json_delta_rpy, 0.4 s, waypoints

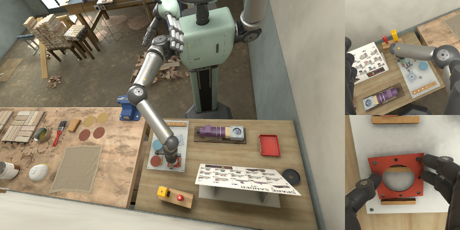R 606 -302 27, -4 -16 -99, -99 12 3, 54, tips 0 -39 145, 23 34 147, 0 33 146, -23 83 143. L 389 -188 707, 69 -38 -61, -58 -80 -15, 126, tips 0 76 145, 23 -74 147, 0 -74 147, -23 -74 147. Base. Camera 901 -93 1087, -50 -15 -85, 5 98 -21

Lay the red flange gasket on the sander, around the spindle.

{"right": {"position": {"x": 0.1, "y": 0.0, "z": 0.1}, "grip": 0.34, "thumb": {"thumb_x": 0.0, "thumb_y": 5.3, "thumb_z": 0.0}, "index": {"index_x": 0.0, "index_y": -6.2, "index_z": 0.0}, "middle": {"middle_x": 0.0, "middle_y": -5.4, "middle_z": 0.1}, "ring": {"ring_x": 0.0, "ring_y": 19.0, "ring_z": -13.5}}, "left": {"position": {"x": 0.0, "y": 0.0, "z": -0.1}, "rotation": {"roll": -0.1, "pitch": 0.0, "yaw": 0.0}}, "base": {"forward": 0.0, "left": -0.1, "turn_left": 0.0}}
